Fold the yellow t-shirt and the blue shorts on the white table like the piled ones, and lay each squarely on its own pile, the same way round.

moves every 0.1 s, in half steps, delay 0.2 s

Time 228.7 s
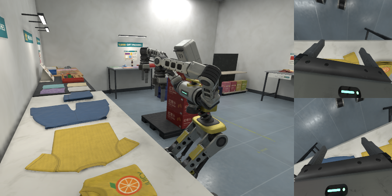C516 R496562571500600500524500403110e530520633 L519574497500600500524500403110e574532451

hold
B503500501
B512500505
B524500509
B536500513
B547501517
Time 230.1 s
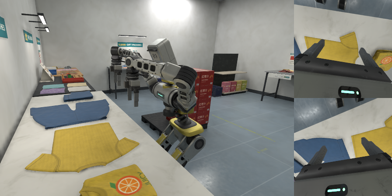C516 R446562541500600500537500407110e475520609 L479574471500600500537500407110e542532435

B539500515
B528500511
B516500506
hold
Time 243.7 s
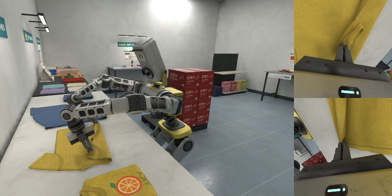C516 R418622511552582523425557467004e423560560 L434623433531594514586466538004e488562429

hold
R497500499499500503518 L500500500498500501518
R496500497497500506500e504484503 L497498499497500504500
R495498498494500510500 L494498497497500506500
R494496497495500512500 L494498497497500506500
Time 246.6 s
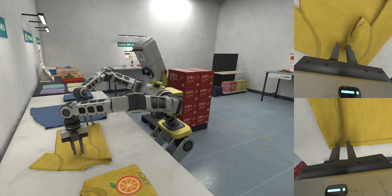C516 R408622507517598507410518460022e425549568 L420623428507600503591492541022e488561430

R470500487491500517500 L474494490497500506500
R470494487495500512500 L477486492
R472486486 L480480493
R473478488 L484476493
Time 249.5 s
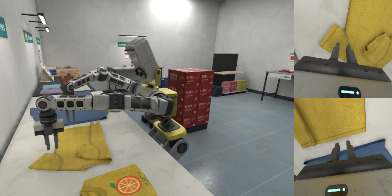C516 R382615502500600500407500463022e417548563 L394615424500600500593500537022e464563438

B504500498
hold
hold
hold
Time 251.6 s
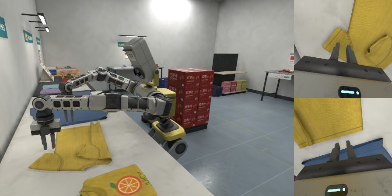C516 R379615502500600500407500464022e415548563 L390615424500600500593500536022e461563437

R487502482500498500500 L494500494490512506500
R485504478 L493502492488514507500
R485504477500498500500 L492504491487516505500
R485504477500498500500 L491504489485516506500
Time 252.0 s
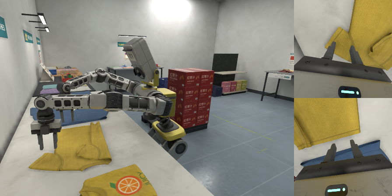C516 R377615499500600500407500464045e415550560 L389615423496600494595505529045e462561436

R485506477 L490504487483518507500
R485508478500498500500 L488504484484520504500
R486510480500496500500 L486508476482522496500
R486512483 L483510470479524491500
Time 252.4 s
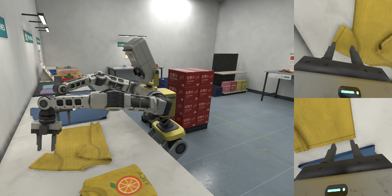C516 R374616495501600500407501463045e416555553 L387615421491598485598511518045e464559434

R489512485499498503500 L484514468480526488500
R493514488499498503500 L487514468479524487500
R494514494500498500500 L491516475481522487500
R496514497500498500500 L494516485485518490500
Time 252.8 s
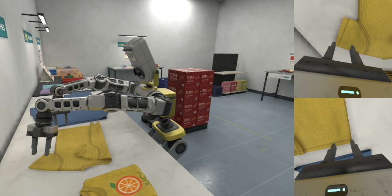C516 R371618491500600500408500461045e417560547 L384618415492596473600508499045e460563439

R499516498 L498518492491512496500
R500518500 L499518498
R500522500 L500518500
R500522500 L499520503
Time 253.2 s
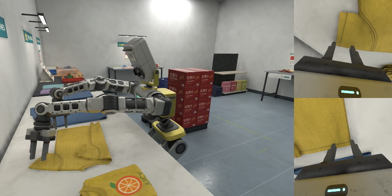C516 R370622490500600500409500460045e417562545 L383622411494593463599500484045e457567443

R500520500 L500518500
R500516500 L500514500
R500510500
L500502500
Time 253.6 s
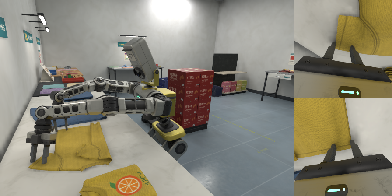C516 R370626490500600500409500460045e416564545 L383626411494593463599500484045e457568442

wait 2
R500502500500500500497 L502502499499500498497
R501502502
R503502501500500500497 L502502499500500500497
R503504501 L504502500
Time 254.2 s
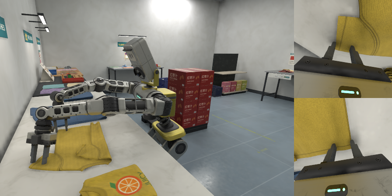C516 R371627490500600500409500460042e416564545 L383626411494593463599500485042e457569442

R503504501500500500497 L504502500500500500497
R504502503 L503502498
R503502501500500500497 L502502499500500500497
R503504501 L503502498
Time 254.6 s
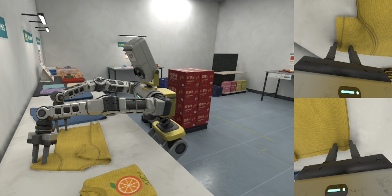C516 R371627490500600500408500460036e416564546 L383626411494593463599500485036e458568440

R503504501500500500497 L503502498500500500497
R505502502 L503502498
R503502501500500500497 L503502498500500500497
R503504501
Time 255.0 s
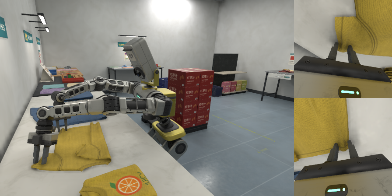C516 R372627491500600500408500460029e416563547 L384626411494593463599500484030e459567439

R503504501500500500497 L504502500502500499497
R504502503
R503502501500500500497 L502502499499500498497
R503504501 L502502499
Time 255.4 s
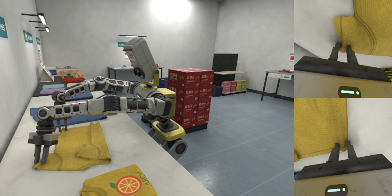C516 R372627491500600500408500460023e415562548 L385626411494593463599500485024e460566438

R503504501500500500497 L503502498500500500497
R505502502 L503502498
R503502501499500498497 L503502498500500500497
R503504501 L504502500
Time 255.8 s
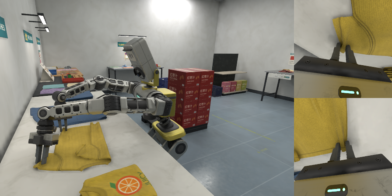C516 R373627491500600500408500460018e415562549 L385626411494593463599500484018e460566438

R503504501500500500497 L503502498500500500497
R504502503 L502502499
R503504501500500500497 L502502499500500500497
R503504501 L504502500
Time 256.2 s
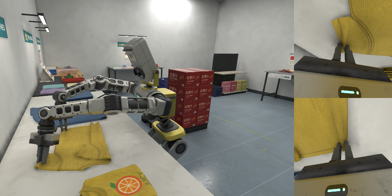C516 R374627491500600500408500460012e415561550 L386626411494593463599500485012e461565436

R505502502500500500497 L504502500500500500497
hold
R504504503 L503502498
hold
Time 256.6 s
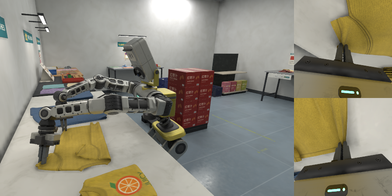C516 R374627492500600500408500460004e415560551 L387626411494593463599500484004e462564435

L502502499500500500497
hold
hold
R500500500 L500494500502498499506
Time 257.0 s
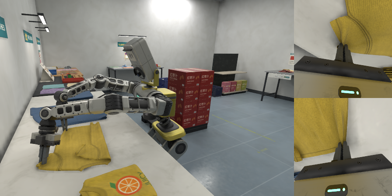C516 R375627492500600500408499460004e415560551 L388626411494593463599500484003e462564435

R500498500 L500484500
R502496499 L503476501501498502506
R503494501499498503500 L506472503499496503500
R503492501 L509470504500494504500
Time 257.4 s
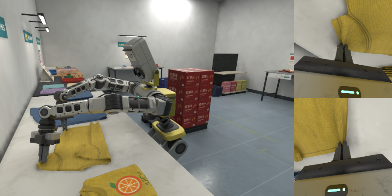C516 R375626492500600500408500460004e415560551 L388624411494593463599500485004e462564435

R501492502498500505500 L513470507500492504500
R504490503497502506500 L517470506503490505500
R506490503497500506500 L521470509502488508500
R505490502496500509500 L525468511503486510500
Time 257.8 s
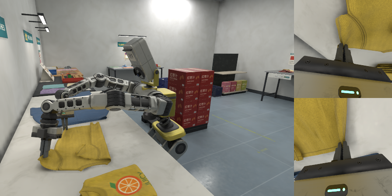C516 R376625492497600499409496459004e415558553 L390617412493593463599503490004e465559433

R505492502495500512500 L528470514504484511500
R505490504493500513500e505468520 L533472518505480513500e539462480
R507490505493500513500 L538474518505478513500
R508490507494500515500 L541476520504476516500
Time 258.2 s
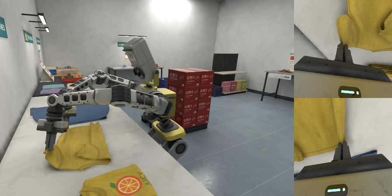C516 R377623493489599495409488460004e415553557 L396611414490593465599512501004e472552428

R509494504493500516500e501480527 L544482521505474518500e550482470
R511494503493500516500e499488531 L547486522505472518500e549494465
R512494505491500517500 L547488522508470518500
R512494505492500518500 L548492524506470519500
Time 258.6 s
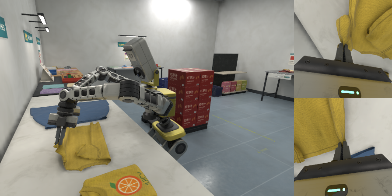C516 R379621494478597490411476461004e416547562 L405606419485593466595523520004e482546423

R512496505492500518500 L548498524506470519500
R509498504494500517500 L547504522505472518500
R507498505493500516500e505488513 L545508523507472517500
R507500505494500515500e500496516 L541512520507474517500
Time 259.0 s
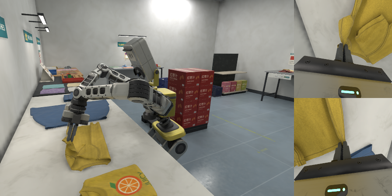C516 R381620495466593485415462462004e417542567 L415605424479592466584535541004e492544417

R509500504493500513500e500498512 L540518519506476515500
R508502502493500513500e500498512 L537520516503480514500
R506504503495500512500 L531522515504482511500
R505504502496500509500e495506507 L526524513503484510500
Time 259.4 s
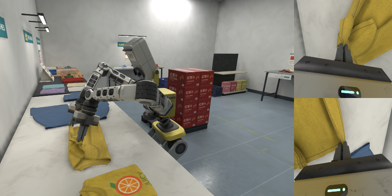C516 R383620495457588481419453464004e418540570 L423607428475590466572541556004e500544413

R505504502495500507500 L522528511502486508500e506524485
R504506503497500506500 L517528509501488506500e503528485
R501506502498500505500 L513528507503492505500e502518492
R503506501e495510503 L510526506502494503500
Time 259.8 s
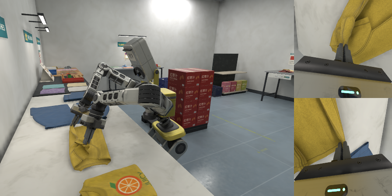C516 R384621496450584477423445466004e417541572 L430613431471589464560546565004e503547411

R503504501499500503500e491516508 L506524503502496503500
R500506500e490516506 L504524503501498502500
R500506500e491514505 L503522501
Re495510503
